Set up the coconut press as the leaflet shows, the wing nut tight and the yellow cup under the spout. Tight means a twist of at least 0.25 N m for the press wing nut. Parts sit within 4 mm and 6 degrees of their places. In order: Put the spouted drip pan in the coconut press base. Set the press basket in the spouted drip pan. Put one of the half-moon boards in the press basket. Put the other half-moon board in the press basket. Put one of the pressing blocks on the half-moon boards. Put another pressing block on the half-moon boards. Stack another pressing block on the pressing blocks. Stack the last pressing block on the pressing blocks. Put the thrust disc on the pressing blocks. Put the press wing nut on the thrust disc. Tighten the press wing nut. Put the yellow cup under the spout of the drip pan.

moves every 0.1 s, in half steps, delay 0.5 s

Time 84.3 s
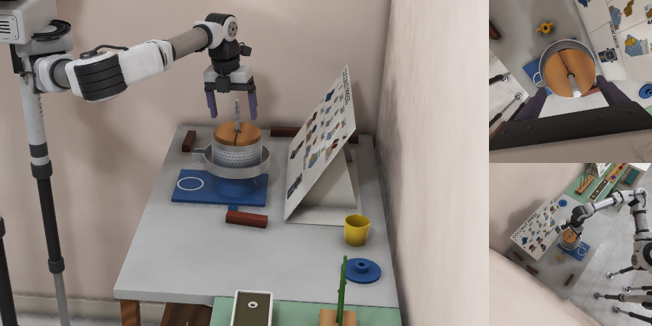C528 R501686665512599499585489449109e436631593

R546534587500568507500e563514595
R545536588502568506500
R545540588504568507500
R546540587504568507500
R542544584506570506500
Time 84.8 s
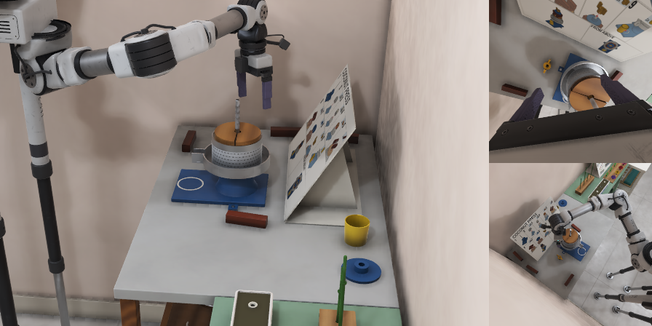C528 R514689687499600491534492406110e458630617

R539546579509572506500
R535550573509574506500
R531552566508574505500
R526554562509572503500
R523554554511572502500
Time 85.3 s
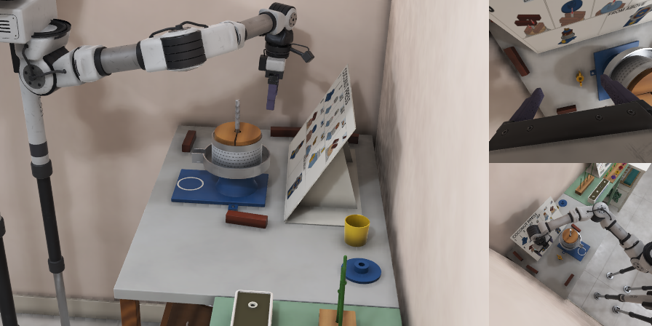C528 R525701710488599498470494405110e471638643

R520558549513572501500
R519558547512572500500
R518556543512570500500
R514552536509564499500
R512540526508550497500
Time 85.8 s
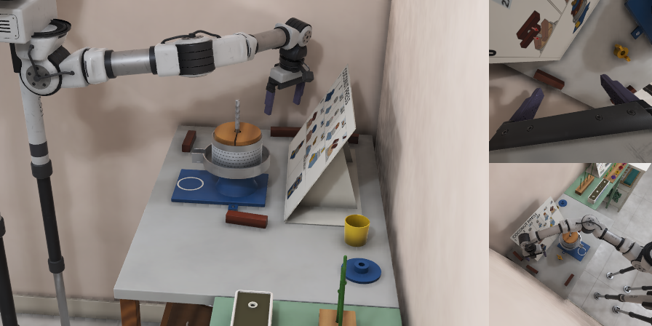C528 R531714726487598512420496440110e474649657

R506528517506534498500e501500502
R504514507504518500500e501496502
hold
R500498500
hold
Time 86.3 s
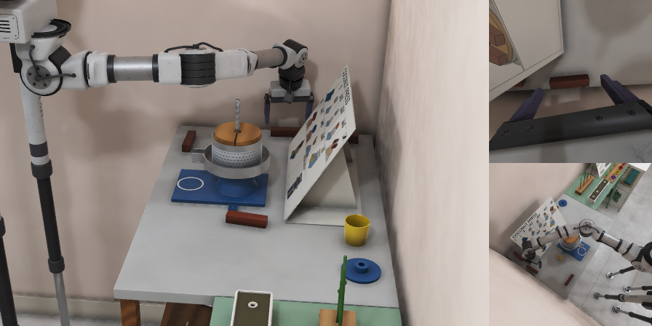C528 R535728737499597525400500496110e475655658

hold
hold
R501510509
R499522517
R498530523
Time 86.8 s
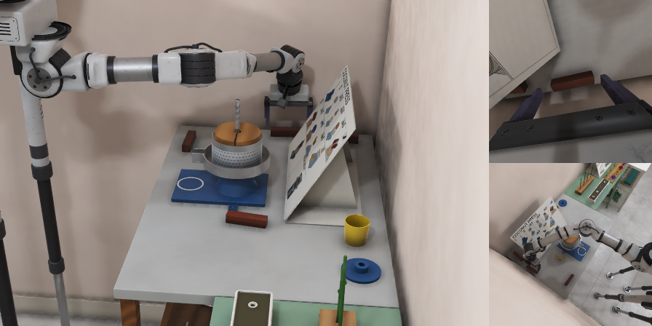C528 R536730738501596526400500504110e475654658

R500534522
R501532516
R499526510
R500514504
hold
R500500500
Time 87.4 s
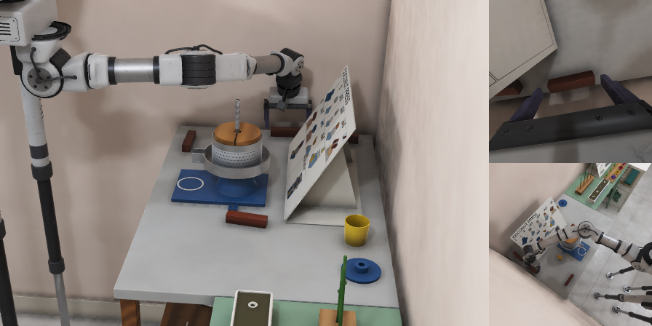C528 R535735742501597526400500504110e475658663

hold
R500500500500500500460
R500500500500500500460
R500500500500500500460
R500500500500500500460
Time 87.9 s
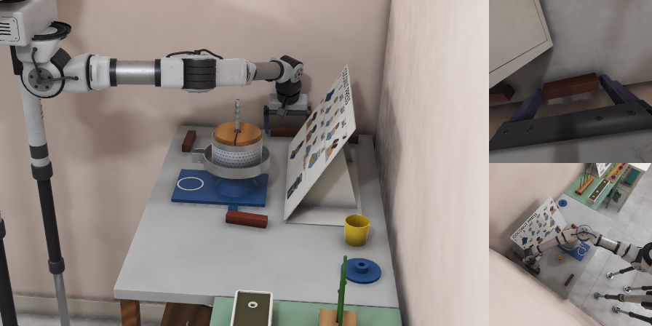C528 R535740744501596526400500504110e475661665

R500500500500500500490
R500500500500500500490
R500500500500500500490
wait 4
R500482500
R498462497
R488446477
R478440455500502500500
R471442436
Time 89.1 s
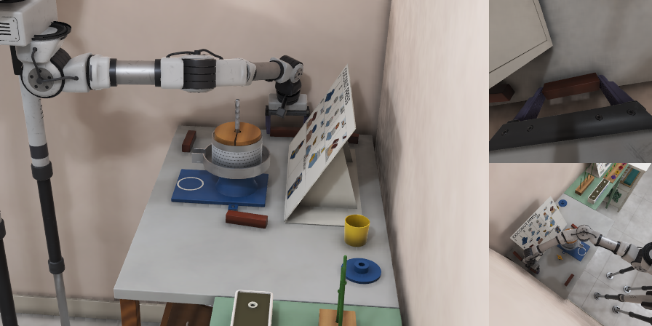C528 R535740744501596526400500504099e475661665

R464448426
R461450421499500503500
R460450419
R460448419499502503500
R461448421
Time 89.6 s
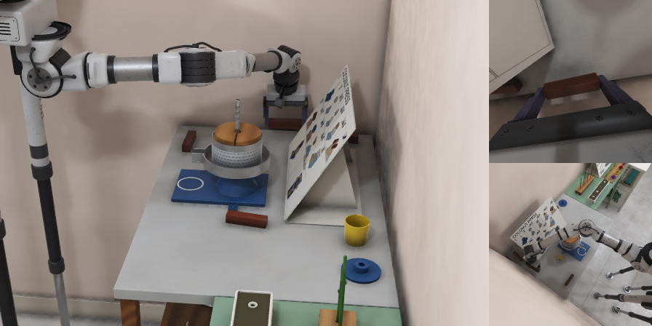C528 R531726735502596526400501505099e474650652

R461448421
R461450421
R461450421499502503500
R460450419
R461448421
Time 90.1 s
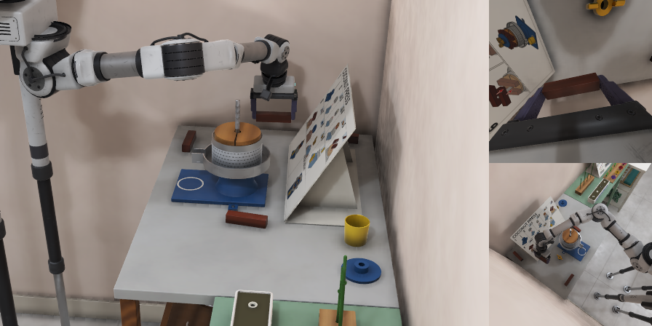C528 R522713716502597526400500506099e466637628

R459448422e442494432
R461450421e444512431
R462452420499502503500e439502439
R463456424e437488450
R466468432e441490457
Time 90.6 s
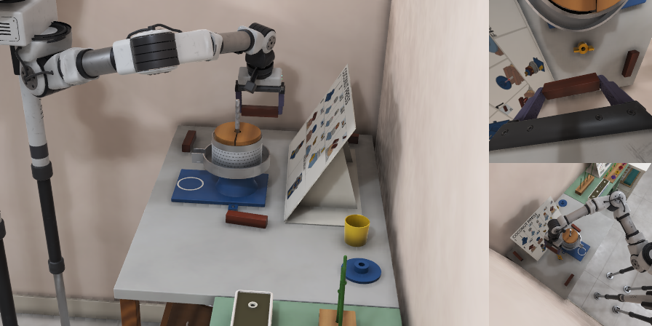C528 R512699694502597526400500507099e451627610

R478496455500500500500e463502472
R491522479
R498520494
hold
hold
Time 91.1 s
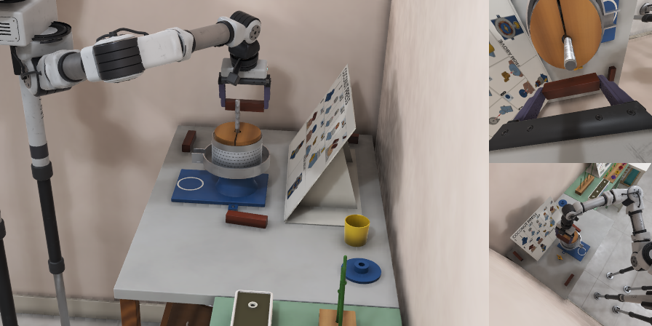C528 R501686673502597526400499508099e435627594

R500500500
hold
hold
R500500500
hold
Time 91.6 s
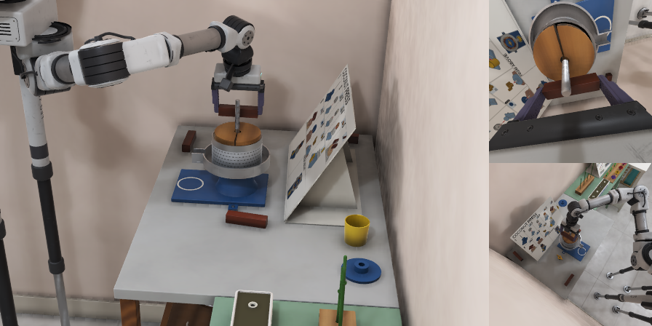C528 R499688669502597526400499508099e433628592

hold
R500512496
R499524491
R498528489
R499526491
R500522496
R502518499
R500510500
hold
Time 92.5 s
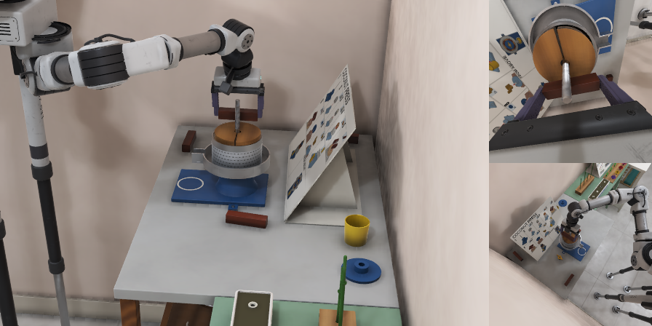C528 R499693667501597526400499508099e432630591

hold
R500508500499500503511
hold
hold
hold
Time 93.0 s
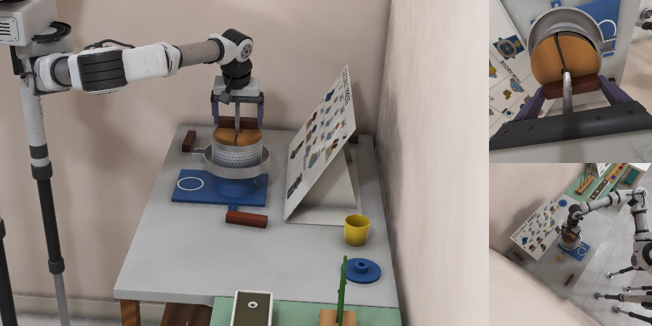C528 R499696667503596527400500508099e432631590

R500500500
hold
hold
hold
R500482500
R500460500
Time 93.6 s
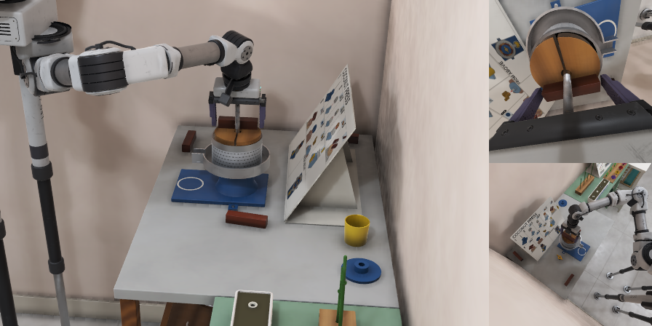C528 R499697667502596526400500508110e432632590

R500436500499500498500
R503428508e500478504
R517460537499502498500e533506514
R534506564500502496500e557514533
R542536580500502496500e566514548
R543544582500504496500
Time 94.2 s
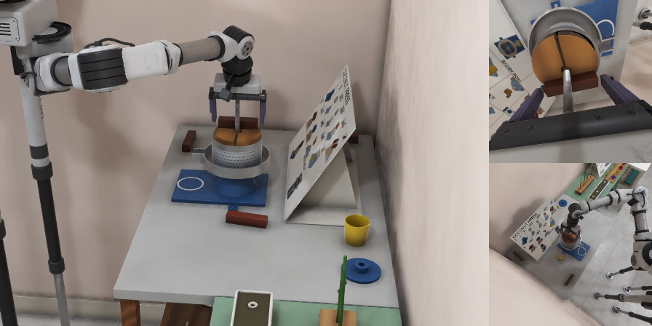C528 R499691667502597526400500508110e431628591

R541546583500504496500
R543548582500502496500
R544548583500502496500
R542548584498504494500
R541546583
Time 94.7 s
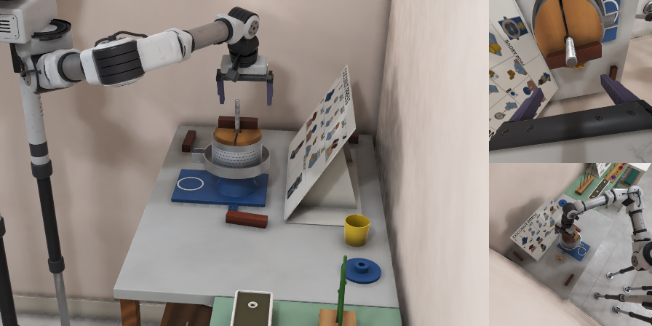C528 R508689683505597525401503510110e445630601

R543546582500502496500
R546548582498504494500e543516582
R544548583498504494500
R543546582498502494500
R543546582500502496500
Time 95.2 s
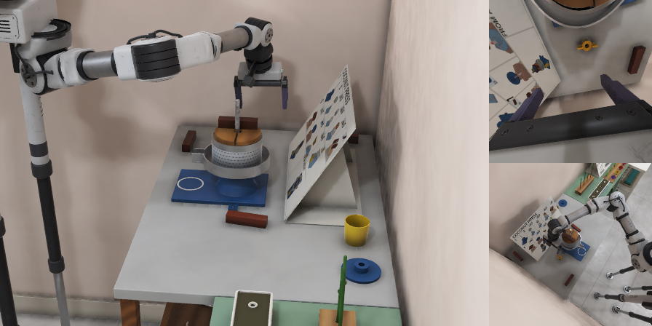C528 R518701703509597523401506513110e461635619

R542544580501502494500
R539542572500502493500
R530532554500502496500
R521520536
R510510520501502497500
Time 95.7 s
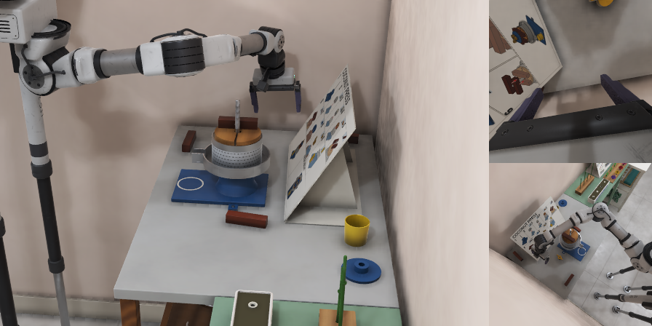C528 R530715728513597522402510515110e471642643

hold
hold
hold
hold
hold
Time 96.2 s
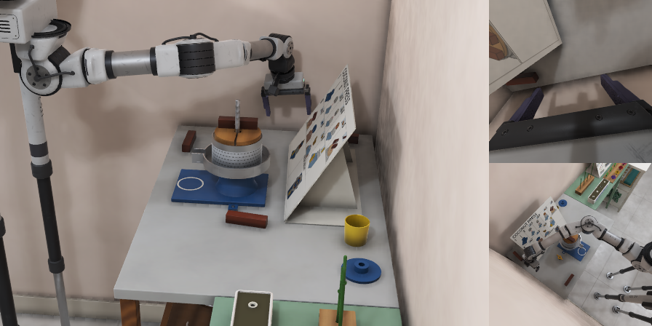C528 R537723741515597521402512516110e474649658

hold
R519510500
R538520499
R549530499
R555532500
R558532501
R553530501
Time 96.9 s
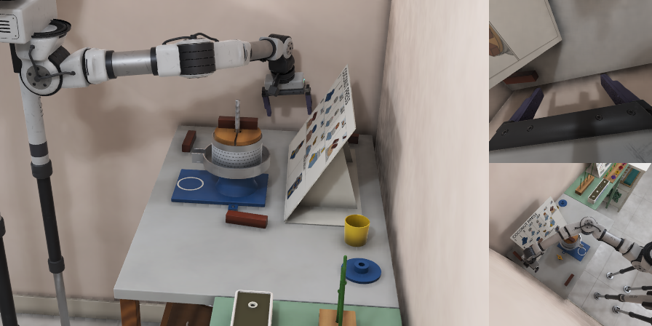C528 R538723741517596521402513517110e474649659

R538526499
R522524498
R512522500
R506520501
R503512501499500498500
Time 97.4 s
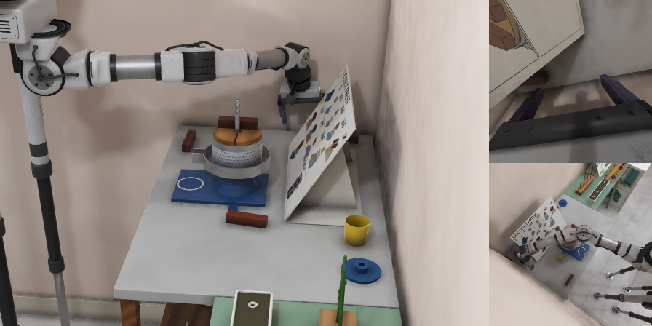C528 R553733741515596521402512517110e474660673

R502504499
hold
hold
R500502500
R500504500
